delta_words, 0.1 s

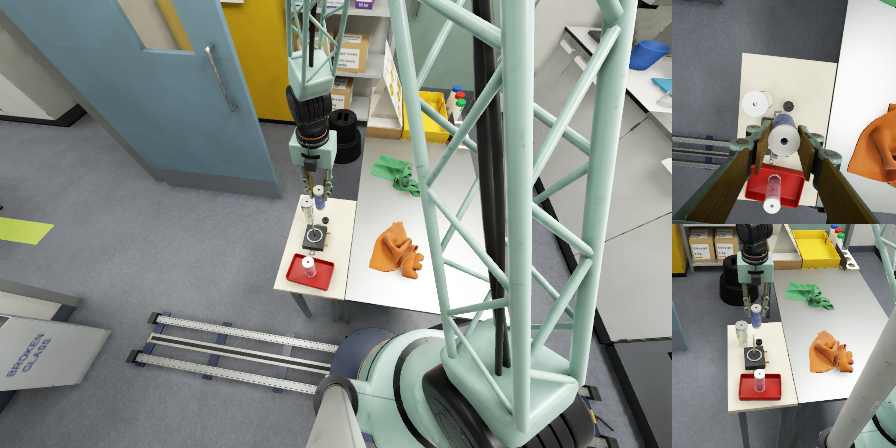R -62 636 523, 0 100 2, 98 0 -18, 40. Camera 870, 0 85 52, 100 0 0

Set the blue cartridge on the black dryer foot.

R left 15 up 32 near 37 tipnear 1 ccw 2 close 39
